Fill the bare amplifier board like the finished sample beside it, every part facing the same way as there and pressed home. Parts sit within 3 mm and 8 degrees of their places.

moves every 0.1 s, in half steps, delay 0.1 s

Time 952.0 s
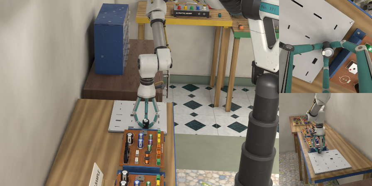C527 R514754670501600504495504400022t500487697i517511700m484511699e527622736

R502486471537500500500
R504486477523500499500
R503484483i450472470m547472471
hold
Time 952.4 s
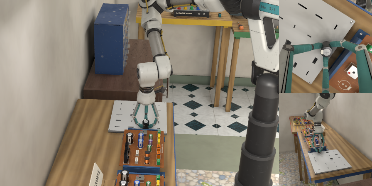C527 R514754669502597525495525403022t500485698i517509699m485509699e521632726

hold
hold
R503482490495500502500
R504480500483500502500
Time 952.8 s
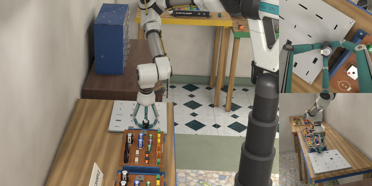C527 R514754669502596526495527404022t500485698i517509699m485509699e520633725

R505480507473500503500
R505482512469500503500
R506484515466500504500
R505486516466500504500
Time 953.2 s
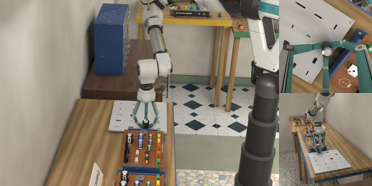C527 R514754669501599514495514401022t500486697i517510700m484510699e524627732

R504488518464500503500
R505490519464500503500i450470469m548470470
R505490516469500501500
R505490512
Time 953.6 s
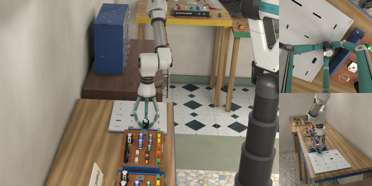C527 R514754670500600494495494400022t500488696i517511700m484512700e529618740

R504488505499500502500
R503486495516500500500
R503486486531500499500
R502484480538500498500
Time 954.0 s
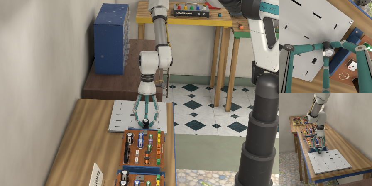C527 R514754671499600490495490401022t500488696i517511700m484511700e530617741

R501484478539500499500
R502484476539500499500
R503486474539500499500
R502486471542500499500
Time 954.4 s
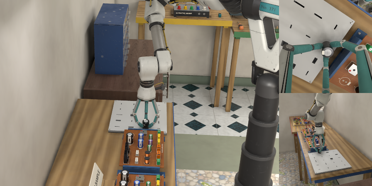C527 R514754670501599512495512401022t500487697i517510700m484510700e525626733

R503486474535500499500
R503486479
R504484489502500501500
R504482498483500502500
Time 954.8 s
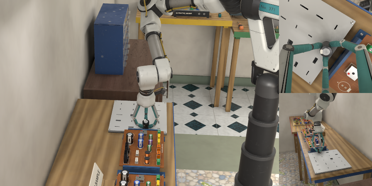C527 R514754668502595531496531405022t500485698i517508699m485509699e520635723

R505480507471500502500
R505482512464500503500
R506484515461500503500
R505486519460500502500
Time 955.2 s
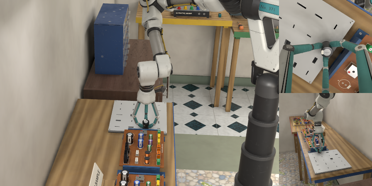C527 R514754669501598518495518402022t500486698i517509699m485510699e523630730

R505488519460500502500
R504490521460500502500
R505492519467500502500
R504490514478500502500
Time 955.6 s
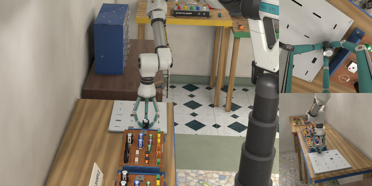C527 R514754670500600495495495400022t500488696i517511700m484511700e529619739

R504490505497500501500t500534484i449469467m549470468
R503488495516500500500
R503486486529500498500
R502484480536502497500
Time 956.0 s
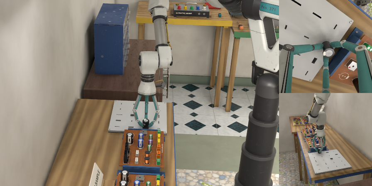C527 R514754671499600490496490401022t500488696i517511700m484510700e530617741

R503484479540502498500t500535484i450470468m549472469
R502484476540500498500
R503486474541500500500
R502486471541500500500
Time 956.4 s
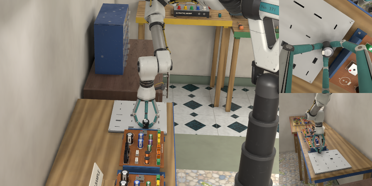C527 R514754669501599512495512401022t500487697i517510700m484510699e525627733

R503486474534500501500
Rt500538482i450472469m548472470
R504482489502500501500
R504482498483498502500
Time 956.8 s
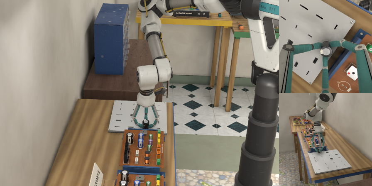C527 R514754668502595531495531405022t500485698i517508699m484508699e520636723

R504480505471498502500
R505482512464500503500
R506484515461500503500
R505486516460500502500
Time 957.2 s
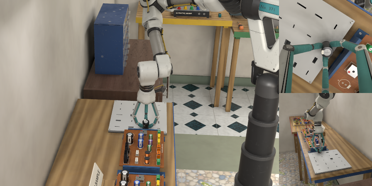C527 R514753669501598518495518402022t500486698i517509699m484509699e523630730

R505488519460500502500
R504490521460500502500
R505490519467500502500
Rt500535484i449469468m548470469
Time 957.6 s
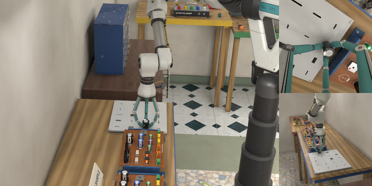C527 R514754670500600495495495400021t500488696i517511700m484510700e529619739

hold
R504490505496500500500i450470469m548471470
hold
hold
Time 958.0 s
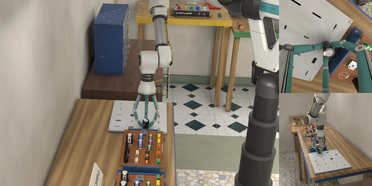C527 R514754671500599487495487401021t500488696i517511700m484510700e531615742

hold
R503488502503500499500
R504488498514500499500
R504486493528500500500
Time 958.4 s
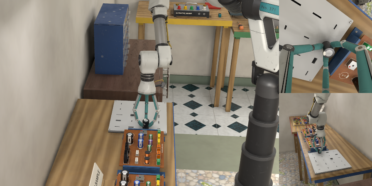C527 R514754671500599486495486401021t500488696i517511700m484510700e531615742

R503486483539500499500
R502488476544502500500
R503490470545500498500
R502492469543500497500t500537482m548473471
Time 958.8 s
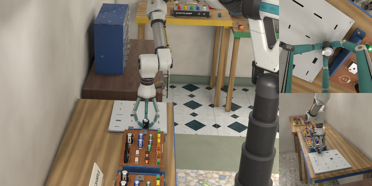C527 R514754670500600505495505400021t500487697i517510700m484509699e527623736

R503494474531500499500
R503492483514500499500
R504490498492500502500i450473470m547474472
R504486509474500501500
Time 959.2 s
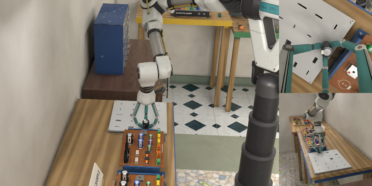C527 R514754669502597524495524403022t500486697i517509700m484508699e522633727

R505484519461500503500
R507482525457500503500
R507484529455500502500
R506484531458500501500t500535484i449470469m548471470
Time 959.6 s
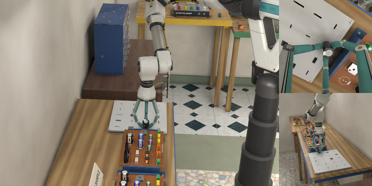C527 R514753670500600506495506400021t500489696i517511700m484511700e527624736

R506484526469500501500
R505484516486500501500
R503484502509500500500
R504484489528500500500
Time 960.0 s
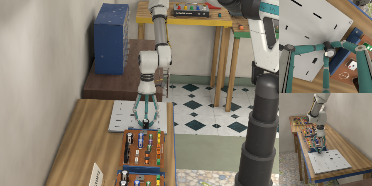C527 R514753671500599487495487401021t500491695i517512701m484512700e531615742

R503486479538500498500
R501488473542500499500
R502490469544500500500
R503494467542500499500
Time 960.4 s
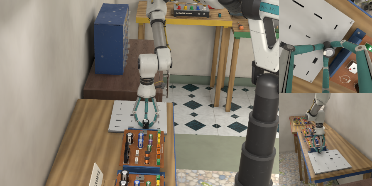C527 R514753670501600505495505400021t500489696i518511700m484510700e527623737

R504494472531500499500
R504492481514500499500t500536482i449472469m547473471
R505488496492500502500i450474470m547475472
R505486507473500503500
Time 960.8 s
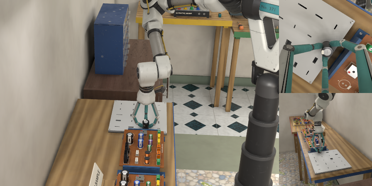C527 R514753669502597524495524403021t500486697i517508700m484507699e522634728

R506484517461500503500t500539481i450475471m547476473
R505482524457500503500
R505484528455500502500t500537482i450473470m547473472
R506484531458500501500t500535483i449471469m548471471
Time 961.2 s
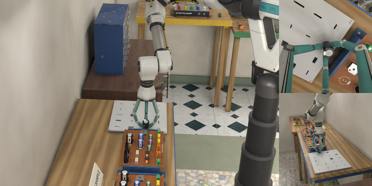C527 R514753670500600506495506400021t500489696i518511700m484510700e527624736

R505484524469500501500t500532485i449469468m549470469
R505484516486500501500
R503484502509500500500
R504484489528500500500
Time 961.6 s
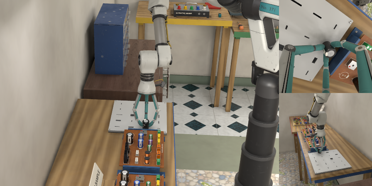C527 R514753671500599487495487401020t500492695i518512701m484511700e531615742

R503486479539500499500
R502488471542500499500
R502492469544500500500
R503494467542500499500t500534483m548472470
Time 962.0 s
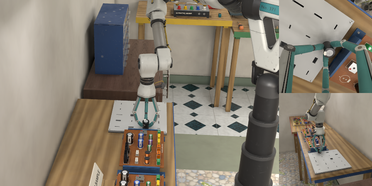C527 R514753670501600505495505400020t500490696i518510700m484510700e527624737

R504494472531500499500
R504492481514500499500i449473470m547475472
R505488496492500502500i450475471m547477473
R505486507473500503500
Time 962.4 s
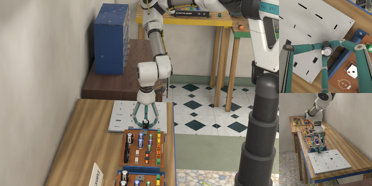C527 R514753669502597524495524403021t500486697i518507700m484507699e523634728

R506482517461500503500t500539480
R505482524457500503500
R505482528455500502500t500537482i450473470m547474472
R507484529458500501500t500533485i449471468m549472470
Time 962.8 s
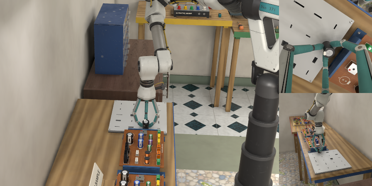C527 R514753670500600506495506400020t500490695i518510700m484510699e527624736

R505484524469500501500
hold
R505486512
hold
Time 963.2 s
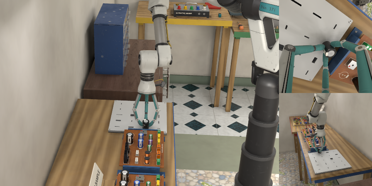C527 R514753671500599486495486401019t500492695i518511701m483509700e531614742

hold
hold
R503492499513500501500
R503496490525500500500
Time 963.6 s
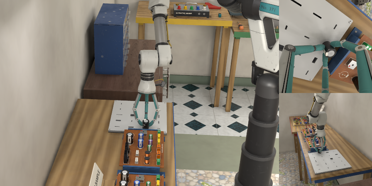C527 R514753671500599485495485401019t500492695i518511701m483509700e531614742

R504500481533500498500
R504504477533500498500
R504504481524500498500
Ri449472469m548475471
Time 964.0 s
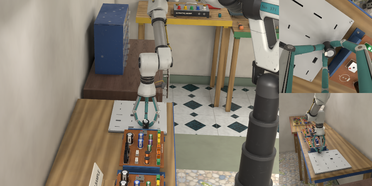C527 R514753670500600501495501400019t500491695i518509700m483507699e528622738

R504504493
hold
Rt500534484i449474470m548477473
hold
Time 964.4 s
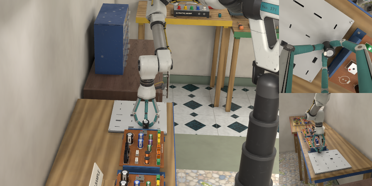C527 R514753670500600506495506400019t500490696i518509700m483506699e527625736

Rt500485500i513508500m486508500
Rt500487500i514508500m487507500
Rt500487500i514508500m488507499
Rt500482501i515509500m485510500
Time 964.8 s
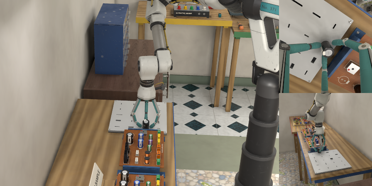C527 R514754669501600506496506400041t500479695i528514699m474512698e527625736

Rt500488503i504503500m494506501
Ri499501500m499503501
Rt500499502
Rt500500501i497499500
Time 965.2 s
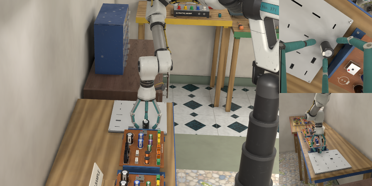C527 R514754669501600506495506400061t500465698i533519700m467518699e527626736

Rm502500501
hold
Ri499500500
Rt500499501
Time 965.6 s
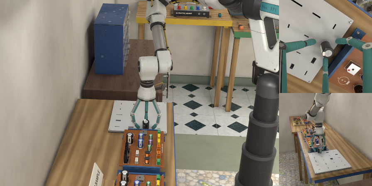C527 R514754669501600506495506400059t500465699i532518700m469518700e527626736

hold
hold
R503496495513502501500
R502494492523502499500
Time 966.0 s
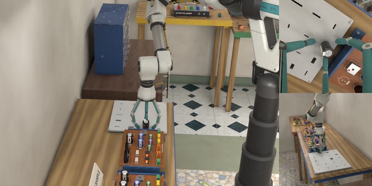C527 R514754669501600507495507400059t500464700i531518700m469518700e527626736

R501494489522500501500
R503494495
hold
hold
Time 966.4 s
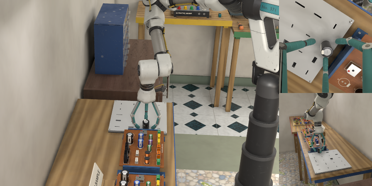C527 R514753669500598518495518402059t500464700i531518700m469518700e524631731

hold
hold
Rt500506500i496497500m505497500
hold
Rt500506500i496497500m505497500
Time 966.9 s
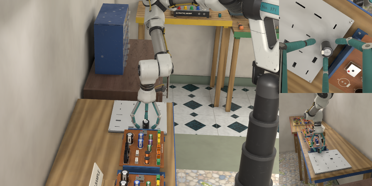C527 R514753669500598518495518402057t500465700i530518700m470517700e524631731

Rt500506500i495498500m505497500
Rt500506500i495498500m505497500
Rt500506500i495498500m505497500
Rt500506500i496497500m505497500
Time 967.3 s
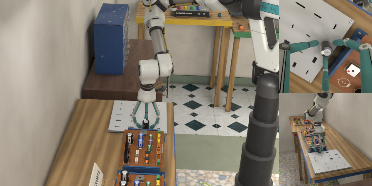C527 R514753669500598518495518402041t500474700i524514700m477513700e524631731

Rt500506500i496497500m505497500
Rt500506500i496497500m505497500
Rt500506500i496498500m501499500
Rt500506499i495498500
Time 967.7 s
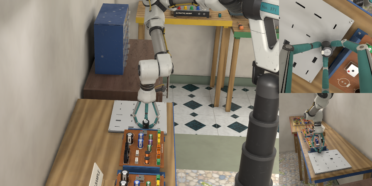C527 R514753669500598518495518402028t500482700i519511700m482510700e524631731

Rt500507497i491495497m511494496
Rt500522491i472484488m531482486
Rt500535483i456474475m547473473
Rt500529488i463479481m540478480
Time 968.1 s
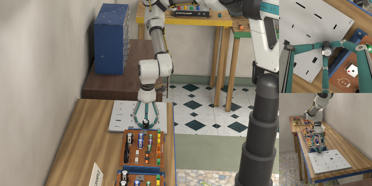C527 R514753669500598518495518402023t500485699i517510700m483509700e524631731

Rt500530487i460477479m542477478
Rt500533485i455475475m546475474
Rt500535483i452473472m549474471
Rt500537482i449472469m552472468
hold
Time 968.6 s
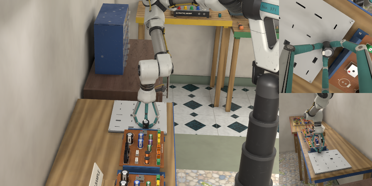C527 R514753669500598518495518402021t500487698i517510699m484509699e524631731

hold
R503492499494500499500i450473470
R502482508479500500500
R505474516468500500500t500536483i449472469m552473468
R504470525461500501500
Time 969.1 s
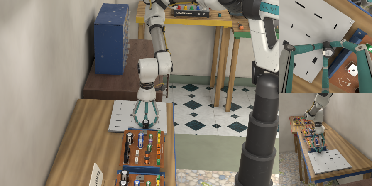C527 R514753669501599512495512401021t500488697i517510699m484509699e525629733

R505476528460500502500t500536482i450470469m551470468
R505484528459500504500
R504490525464500503500
R504490521476500502500
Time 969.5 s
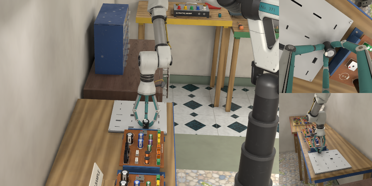C527 R514753671500599488495488401020t500491696i517512700m483511700e530617741

R504488509495500502500
R502486497516502500500
R502484485531502499500
R501482478539500499500
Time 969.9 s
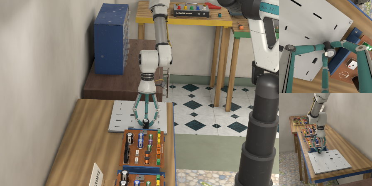C527 R514753671500599487495487401020t500491696i518512700m483508699e532614742

R501484473542500499500i450470469m552473469
R502484469542500499500
R502486471535500499500m551475470
R503486479523500499500
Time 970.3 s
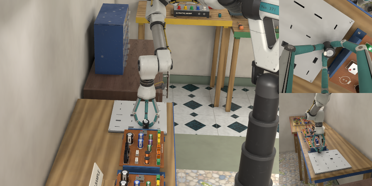C527 R514753670501599510495510401020t500490696i518511700m483506699e527625736

R504484489504500500500
R503484502484500500500
R505484512469500503500t500536481i450473470m551477470
R505484519461500503500
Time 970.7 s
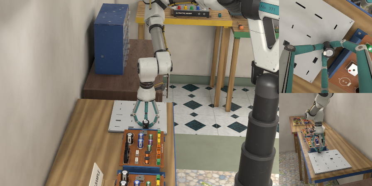C527 R514753669501599512495512401020t500490697i518510700m483506699e525629733

R505486524460500502500
R506490526460500502500t500533484i450470469m551473469
R504490525465500501500
R505492519477500501500
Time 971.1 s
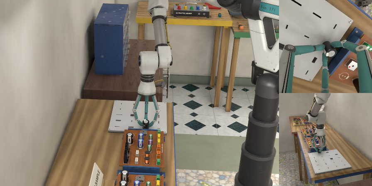C527 R514753671499599488495488401019t500493695i518512700m483507699e530617741

R504490509496500500500i449468468m551479471
R498492487514500499500t500524489i460481476m542485476
R500490468529500498500t500510499i471488485m521499492
R502498497497500501500t500472515i513512511m484521517
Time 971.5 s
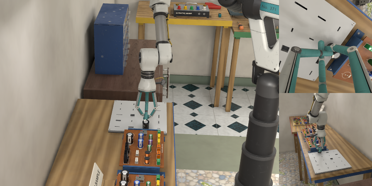C527 R514752674500599488495488401020t500515684i493491688m513481683e532612743

Ri510510510m485521516
Rt500481511i505508505m492518510
R503504502t500496503i485498493m511507497
Rt500495503i487499494m510508498
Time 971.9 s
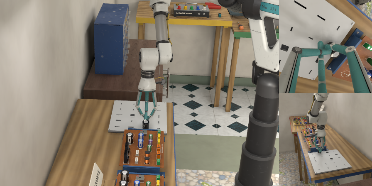C527 R514752674499599485495485401015t500512690i497492695m508482690e532611743

Rt500493505i491501497m506510502
R503500490505500498500t500484509i501506503m496516508
R504496481514500499500i502506503m495516507
R504492472524500498500t500486507i498504500m499513504
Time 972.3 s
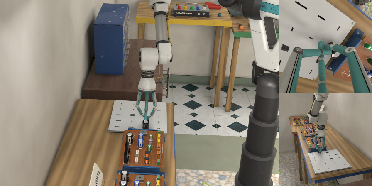C527 R514752674499599486495486401015t500513690i497493696m508482692e532611743

R504488465533500498500
R504486461539500497500t500488506
R502482455540500498500
R503480458533498498500t500491505i496506500m501515504
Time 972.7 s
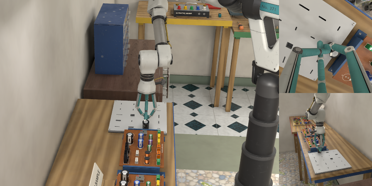C527 R514750673501600505494505400015t500510692i497490696m508480691e529619740

R503478463521498500500t500493504i494505499m503515503
R503476474502498501500t500495503i492505498m505515503
R504474489481500501500t500497501i491505496m506515501
R506474501467500502500t500498501i489504496m507514501
